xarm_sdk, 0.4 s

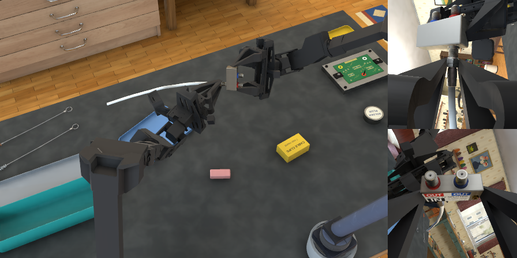R 402 5 199, -6 96 26, 33 -23 92, 54. L 411 47 186, 36 -91 19, 7 -18 -98, 10. Camera -284 455 1007, 57 -28 -77, -48 -88 -4
right.set_servo_cartesian([401.8, 4.6, 198.7, 74.2, -17.5, -171.3])
right.set_gripper_position(696)
left.set_servo_cartesian([410.7, 46.9, 185.7, -79.2, -0.1, -158.6])
left.set_gripper_position(135)

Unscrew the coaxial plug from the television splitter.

right.set_servo_cartesian([404.6, 4.7, 205.8, 93.0, -2.3, -173.8])
right.set_gripper_position(567)
left.set_servo_cartesian([418.3, 42.7, 186.4, -96.9, -10.2, -160.2])
left.set_gripper_position(6)
